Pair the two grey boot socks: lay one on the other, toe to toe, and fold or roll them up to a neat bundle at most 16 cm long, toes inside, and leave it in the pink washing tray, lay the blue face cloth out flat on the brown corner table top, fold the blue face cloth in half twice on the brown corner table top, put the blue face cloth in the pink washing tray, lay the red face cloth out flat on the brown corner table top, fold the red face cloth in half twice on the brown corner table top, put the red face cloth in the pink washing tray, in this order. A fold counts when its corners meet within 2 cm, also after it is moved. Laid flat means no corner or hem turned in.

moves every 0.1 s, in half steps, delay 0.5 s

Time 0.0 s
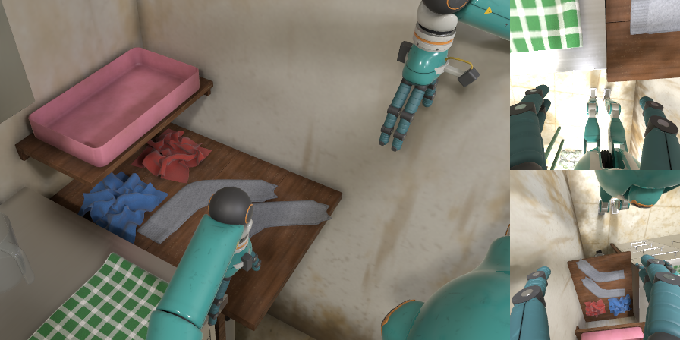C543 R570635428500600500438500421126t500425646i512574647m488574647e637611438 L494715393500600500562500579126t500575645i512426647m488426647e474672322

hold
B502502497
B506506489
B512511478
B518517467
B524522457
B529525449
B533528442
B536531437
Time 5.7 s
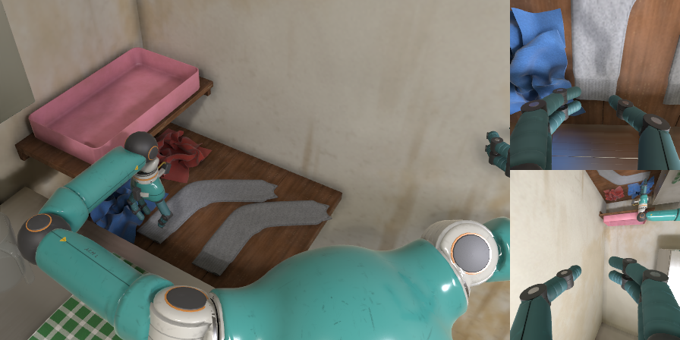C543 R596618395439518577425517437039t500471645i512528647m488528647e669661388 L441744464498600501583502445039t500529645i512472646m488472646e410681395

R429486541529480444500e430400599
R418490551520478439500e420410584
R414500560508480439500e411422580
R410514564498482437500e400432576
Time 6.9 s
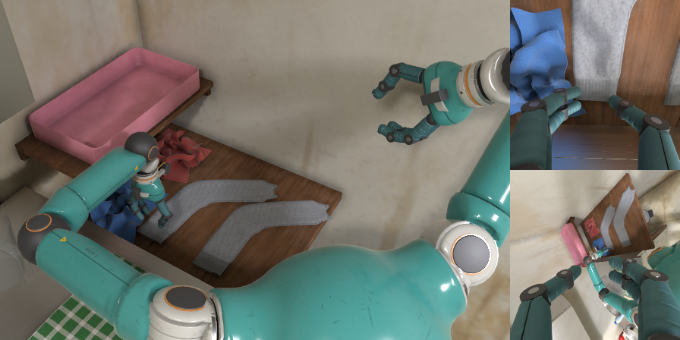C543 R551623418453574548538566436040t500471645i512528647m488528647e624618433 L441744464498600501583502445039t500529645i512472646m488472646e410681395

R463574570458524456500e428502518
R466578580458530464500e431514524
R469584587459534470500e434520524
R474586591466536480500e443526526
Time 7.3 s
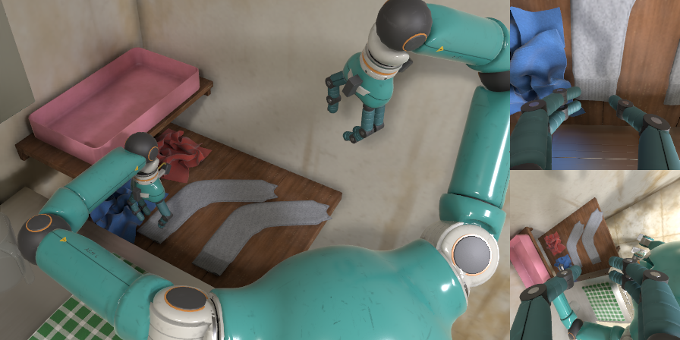C543 R540636428487595529556531423040t500471645i512528647m488528647e610615437 L441744464498600501583502445039t500529645i512472646m488472646e410681395

R476588590474536489500e454536529
R478594587482534496500e461550537
R480596581488530499500e467560540
R479598575495524503500e473558535
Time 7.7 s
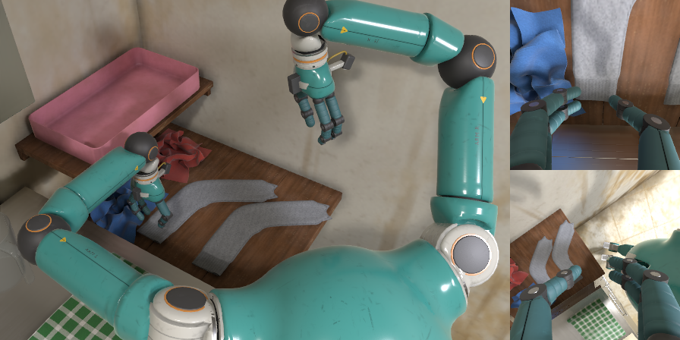C543 R533653444521598495543486411040t500471645i512528647m488528647e594615442 L441744464498600501583502445039t500529645i512472646m488472646e410681395

R478602569500522504500
R479604561505520504500
R479608559507518505500
R477610555510514506500
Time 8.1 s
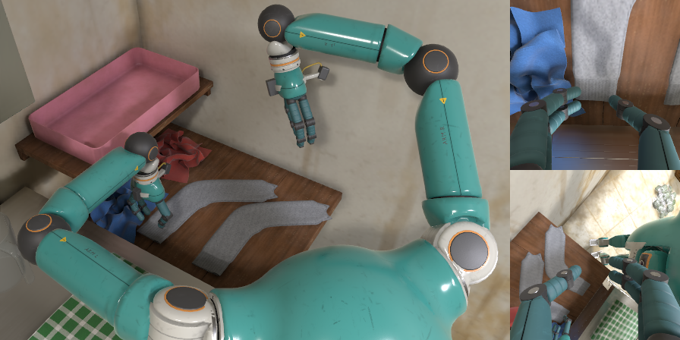C543 R528673463524593470517466407040t500471645i512528647m488528647e582624449 L441744464498600501583502445039t500529645i512472646m488472646e410681395

R476610552514512506500
R472610549520510507500
R471606547521508509500
R469600544524506510500
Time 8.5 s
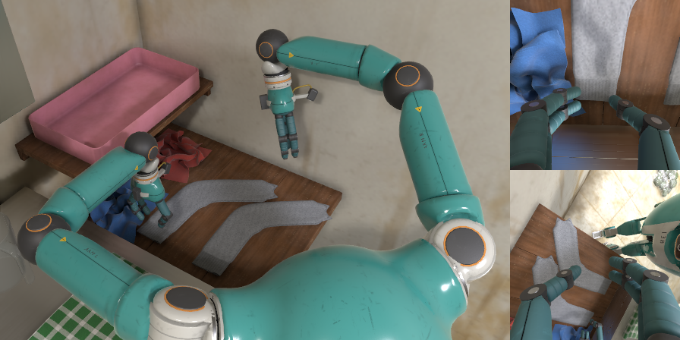C543 R523699480516593467501467406040t500471645i512528647m488528647e575641457 L441744464498600501583502445039t500529645i512472646m488472646e410681395

R469588539524502510500
R470572532522500511500
R475556525518500508500
R482540517513498507500
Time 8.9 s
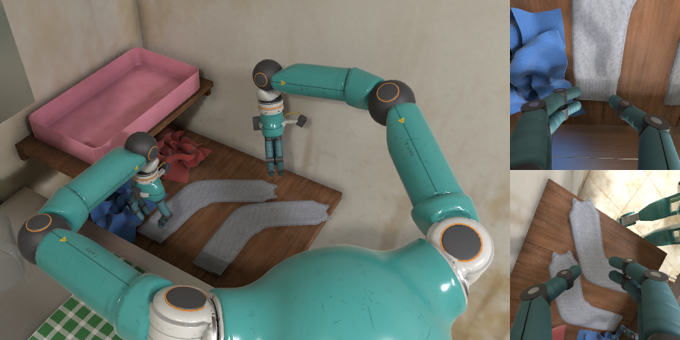C543 R518721490510597477495477403040t500471645i512528647m488528647e572650460 L441744464498600501583502445039t500529645i512472646m488472646e410681395

R488524511510498506500
hold
hold
hold
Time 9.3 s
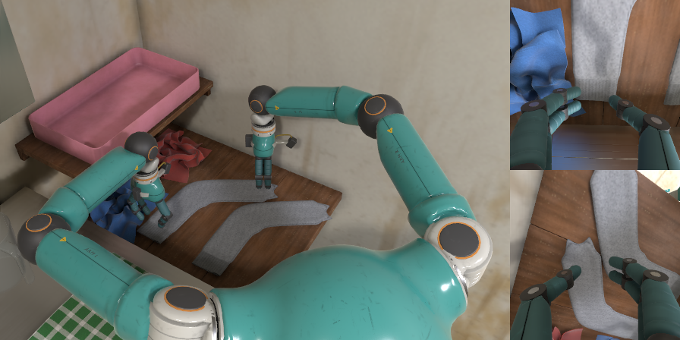C543 R511741499502600494495494400040t500471645i512528647m488528647e568661461 L441744464498600501583502445039t500529645i512472646m488472646e410681395

R500500500
R500508504 L500508500
R503526510 L500526500
R502540512 L500540500
